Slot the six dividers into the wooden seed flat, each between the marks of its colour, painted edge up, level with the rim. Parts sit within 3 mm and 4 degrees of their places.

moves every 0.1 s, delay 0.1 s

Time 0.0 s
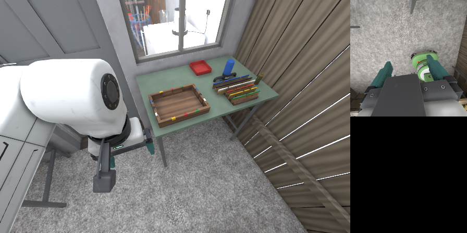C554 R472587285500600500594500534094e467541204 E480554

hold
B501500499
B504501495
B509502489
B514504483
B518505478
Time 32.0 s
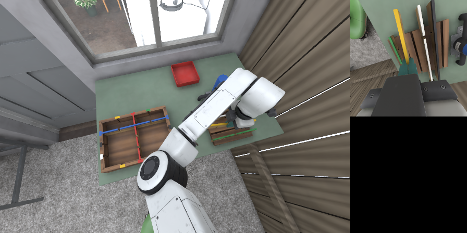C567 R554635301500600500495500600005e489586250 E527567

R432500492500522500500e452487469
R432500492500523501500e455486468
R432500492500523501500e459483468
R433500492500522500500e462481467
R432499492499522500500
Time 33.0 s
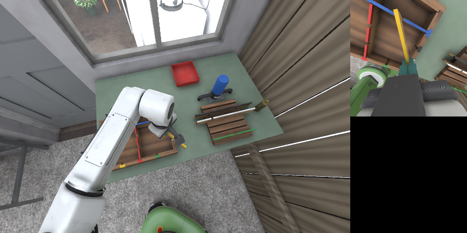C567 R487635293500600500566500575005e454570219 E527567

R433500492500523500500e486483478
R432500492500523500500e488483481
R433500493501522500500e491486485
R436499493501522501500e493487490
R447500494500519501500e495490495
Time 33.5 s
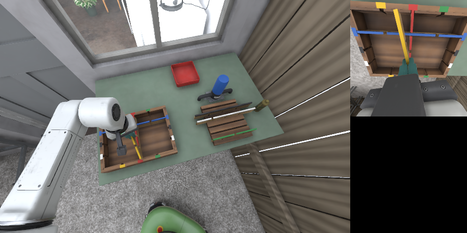C567 R448635289500600500591500540005e447560208 E527567

R461502495500515501500e497494498
R479508498500509500500
R491512499500504500500
R499512500
R500508500
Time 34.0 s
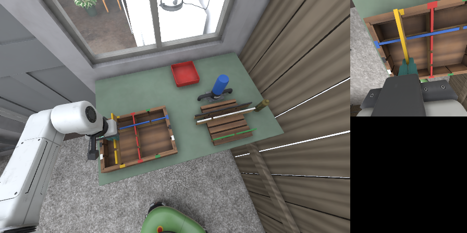C567 R437639287500600500596500526005e447559208 E527567

R500504500
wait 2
R500500500
R500502500
R500504500
R500506499
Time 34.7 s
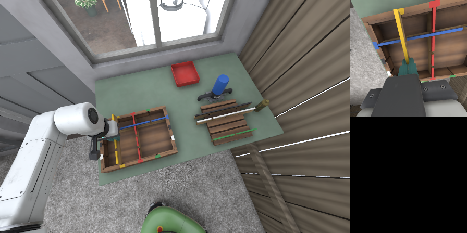C567 R437641287500600500596500527005e447561208 E527567

R500506499
R500505500
R500505500
R500505500
R500506500
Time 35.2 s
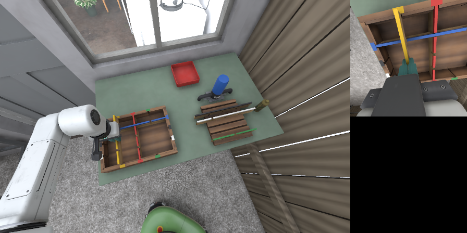C567 R437644287500600500596500527005e448562208 E527567

R500506500
R500506500
R500505500
R500505500
R500505500
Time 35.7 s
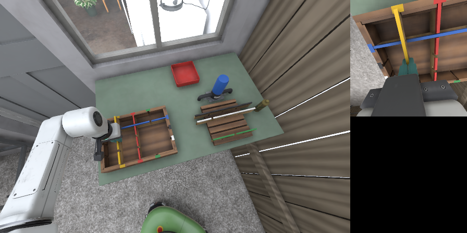C567 R437647287500600500596500527005e449564209 E527567

R500505500
R500506500
R500506500
R501505500
R501505500
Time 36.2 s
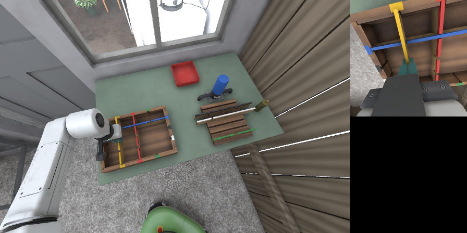C567 R437650287500600500596500526005e450566210 E527567

R500506500
R500506500
R500505500
R500505500
R500504500
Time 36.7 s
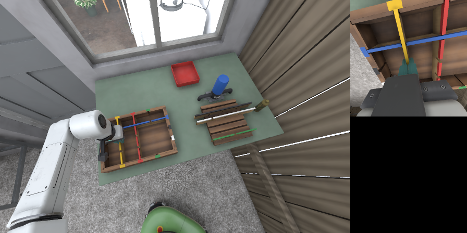C567 R437653287500600500596500526005e451567210 E527567

R500502500500500500517
hold
hold
hold
hold
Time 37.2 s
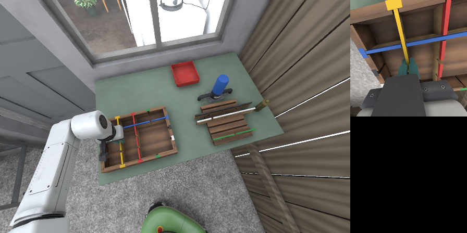C567 R437654287500600500596500526013e451567211 E527567

hold
hold
hold
R500495500e497494499
R500488500
R500475500
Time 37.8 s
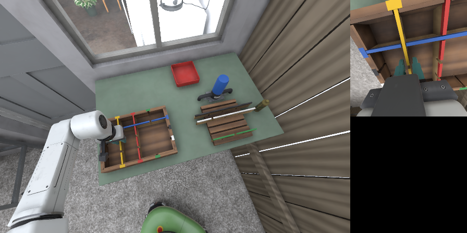C567 R437652287500600500596500526022e450566210 E527567

R502465500
R509467502500496500500
R520477505500492500500
R536488509500486500500e500498505
R549495512500481500500e504504510
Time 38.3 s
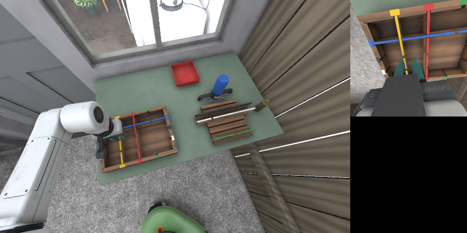C567 R445638289500600500593500537022e447561209 E527567

R559500514500478500500e507509515
R562500516500477499500
R563500515500477499500
R563500515500477500500
R563500515500477500500
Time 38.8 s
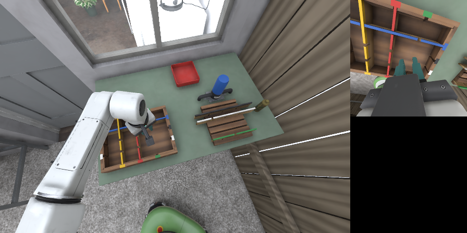C567 R477638297500600500571500570022e453567219 E527567

R562500516500476500500e519513531
R562500515500476499500e522513533
R563500515500477499500e526514533
R563500515500477500500e529515534
R563500516500477500500e532513535
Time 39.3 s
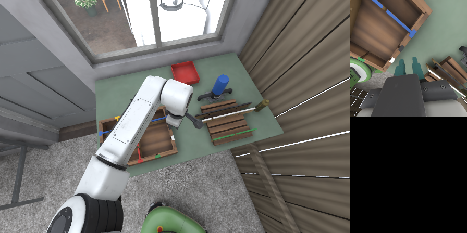C567 R506638304500600500540500592022e462574232 E527567

R562500516500477500500
R562500515500477500500
R562501515500477500500
R561503515500477500500e542507530
R555508513501479500500e539506525
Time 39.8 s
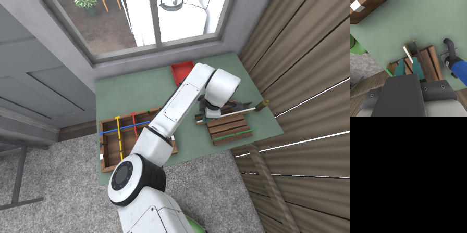C567 R542639313500600499495501600022e486581253 E527567

R545512511501482500500e535506518
R530511507500487499500e524506510
R515507504500493499500
R505503502
R501501501501499500500
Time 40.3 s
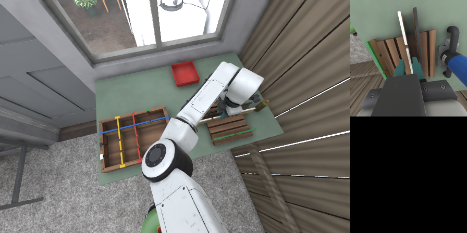C567 R556643317500600499476501597022e497582259 E527567

R500500500
hold
hold
R500502500
R500505500
R500511500
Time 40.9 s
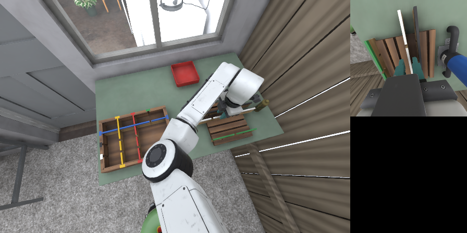C567 R556644317500600500475500597022e497583258 E527567

R499517500
R500521500
R500520500500500500478
R500514499
R500508500
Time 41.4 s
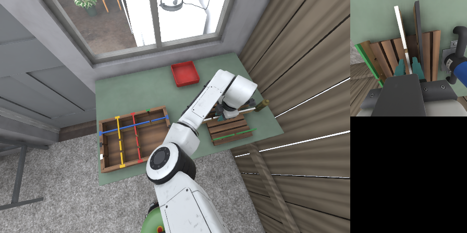C567 R556652317500600500475500597022e499586257 E527567

R500503500
hold
hold
hold
hold
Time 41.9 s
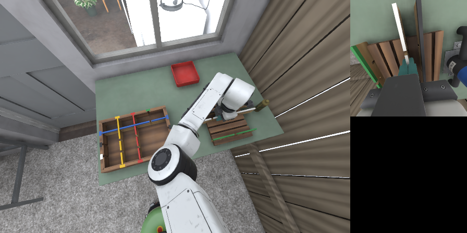C567 R556654317500600500475500597005e499587256 E527567

hold
R500494500
R500487500e496493504
R500472500e492489506
R499461500e491486508
R498460499500503500500
R494468498500507500500
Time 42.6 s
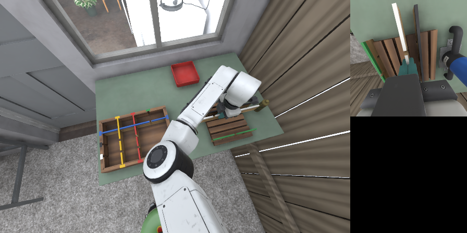C567 R555642317500600500476500597005e496581259 E527567

R485482494499517500500
R475492490499528500500
R465498486500538500500e466491485
R458500484500543500500e461488481
R455500482500545500500e460486478
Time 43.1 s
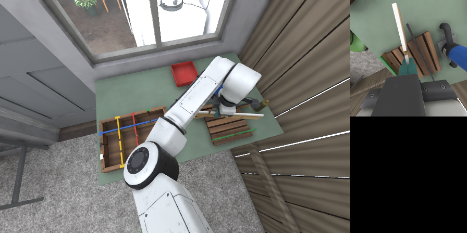C567 R546635313500600500514500599005e486578255 E527567

R455500482500545500500e462485476
R454500481500546500500e464483475
R454500482499546500500e466481474
R455500482499546500500e468480474
R455500482500546500500e470480473
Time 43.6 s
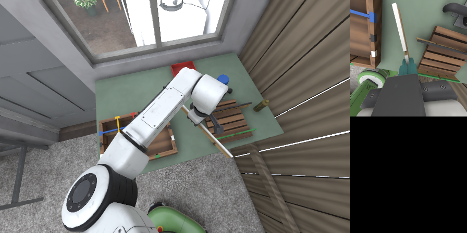C567 R520636302500600500586500551005e463568240 E527567

R455500482500546500500e472479472
R455499482500546500500e474478472
R455499482500546500500e477478472
R454500482500545500500e479478471
R454500482500545501500
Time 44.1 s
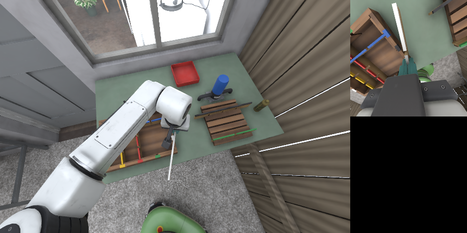C567 R496635293500600500596500471005e450557225 E527567

R455500482500546501500
R456499482500546500500
R458499483500544500500
R465501486500537500500
R475503490500529501500e495490489
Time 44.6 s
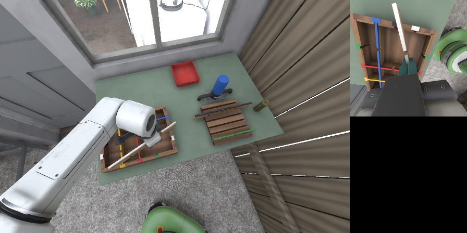C567 R476636284500600500553500415005e444549213 E527567

R486508494500517500500e498496496
R494512498500508500500
R499512499
R500508500
R500503501
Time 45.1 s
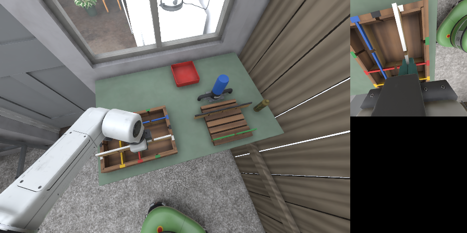C567 R469640281500600500526500404005e443548210 E527567

hold
R501500500
hold
hold
R500501500
R500503500
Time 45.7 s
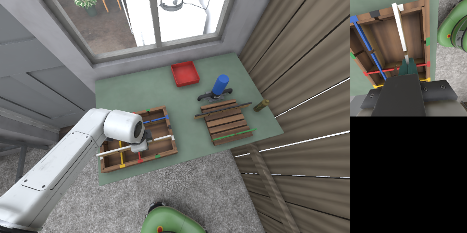C567 R469641282500600500526500404005e444549210 E527567

R500505499
R500505499
R500505500
R500505500
R500506500
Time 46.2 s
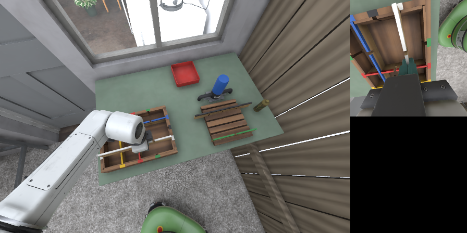C567 R469643282500600500526500404005e444551210 E527567

R499506500
R500506500
R500505500
R500505500
R500505500
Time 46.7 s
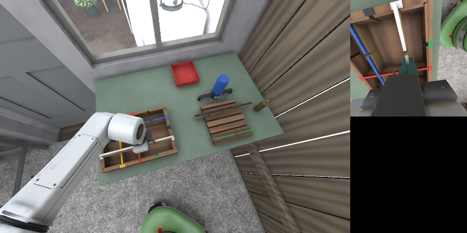C567 R468646282500600500526500404005e445553211 E527567

R500505500
R500505500
R500505500
R500505500
R500505500
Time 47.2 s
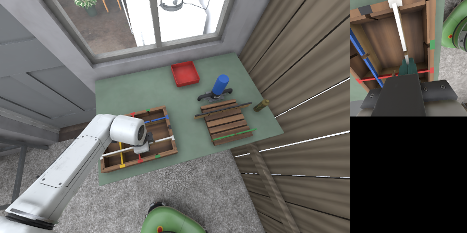C567 R468649282500600500526500404005e445554211 E527567

R500506500
R500506500
R500505499
R500505500
R500505500
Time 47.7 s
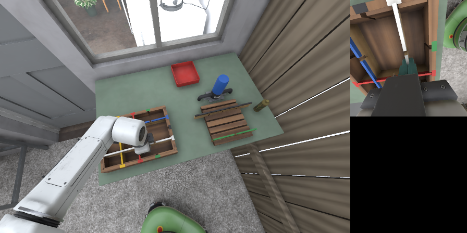C567 R468652281500600500526500404005e446556211 E527567

R500505500
hold
R500501500500500500517
hold
hold
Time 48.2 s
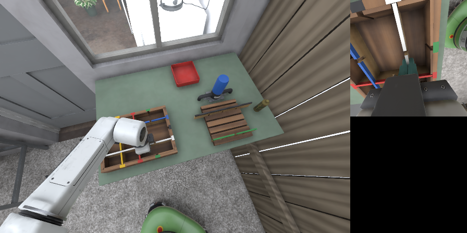C567 R468654282500600500526500404005e446557211 E527567

hold
hold
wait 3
R500495500
R501487500
R501473500
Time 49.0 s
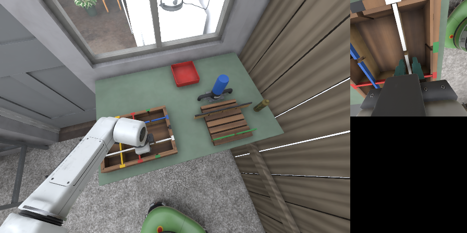C567 R469653281500600500526500404022e446557211 E527567

R503463500e492476498
R512467501
R526479503
R544490505
R557497507500501500500
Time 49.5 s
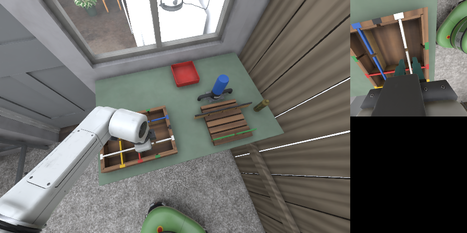C567 R474639282500600500526500404022e444549212 E527567

R565500508
R567500508
R567500508e521510544
R568500508e526512546
R568500508
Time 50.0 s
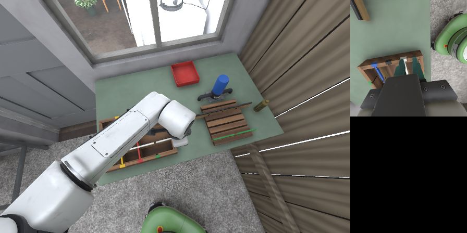C567 R510638287500600500526500403022e454555235 E527567

R568500508
R567500508500501500500
R567500508
R567500508e547511541
R566502508e550510538
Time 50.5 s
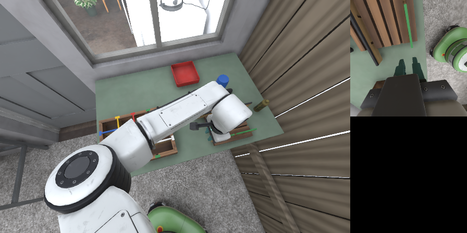C567 R541638291500600500525500403022e470562253 E527567

R561507508e549511531
R551512506e544512522
R534511504
R518508502
R506504501
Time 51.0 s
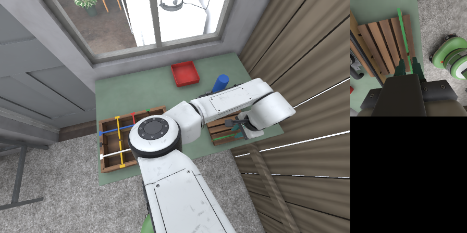C567 R569642294499600500525500403022e493567268 E527567

hold
R500500500
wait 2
R500501500
R500505500
R500511500
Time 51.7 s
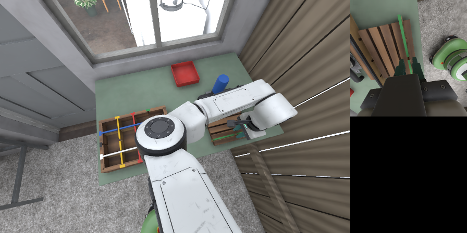C567 R571643294500600500525500403022e495568268 E527567

R500517500
R500521500
R500520499500500500478
R500515500
R500508500
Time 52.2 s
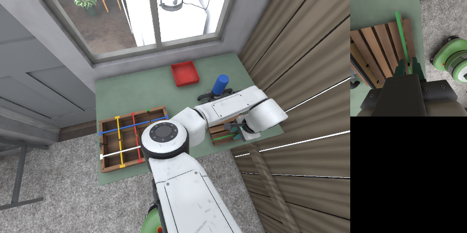C567 R571653294500600500525500403022e497573266 E527567

R500503500
hold
hold
hold
hold
R500495500
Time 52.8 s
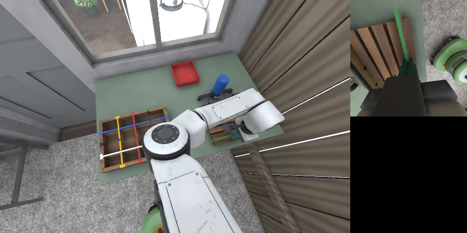C567 R571654294500600500525500403005e497573266 E527567

R500488500
R500473500
R499462500e492480508
R497460500500501500500
R493467500500504500500
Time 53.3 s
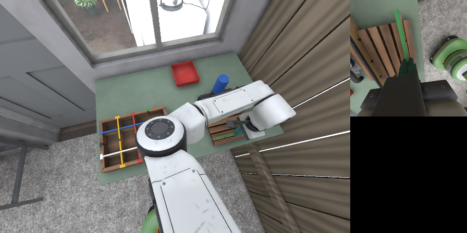C567 R571642295500600500525500403005e495569268 E527567

R481481500499511500500
R466492501499517500500
R451499502500523500500
R441500502500527500500e455481477
R435500502500529500500e454478473
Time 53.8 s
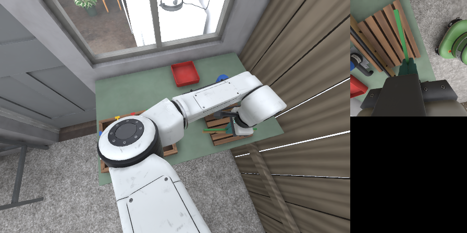C567 R551635295500600500492500400005e478559262 E527567

R434499502500529500500e457477471
R435500502500529500500
R435500502500529500500
R434500502500530500500
R434500502500530501500
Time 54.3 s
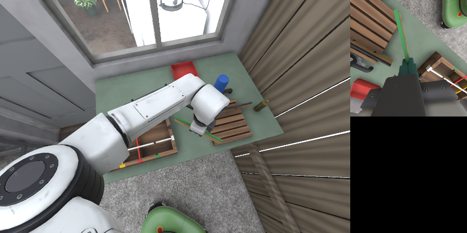C567 R517635296500600500443500418005e458548245 E527567

R435500502500529501500
R435499502500529500500e480483472
R436500502500529500500
R439500503501529500500
R452501502501524500500
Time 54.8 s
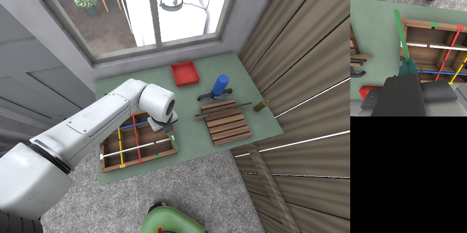C567 R484635297500600500410500457005e448542231 E527567

R465502501500518500500
R482508501500511500500
R493513500
R499512500
R500508500
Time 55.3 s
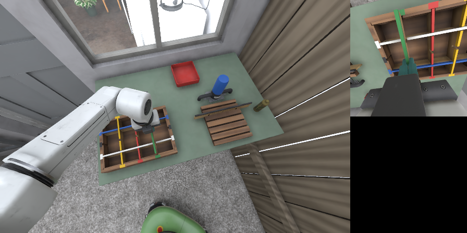C567 R474639297500600500404500474005e447544228 E527567

hold
hold
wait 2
R500500500
R500502500
R500504500
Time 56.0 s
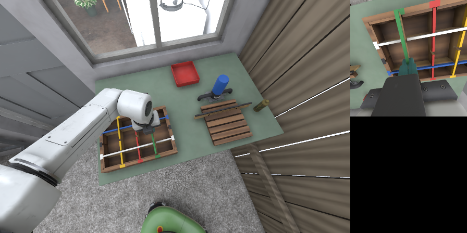C567 R474641297500600500404500473005e448545228 E527567

R500505500500501500500
R500506500
R500506500e502500505
R500506500e502500505
R500505500e501502502
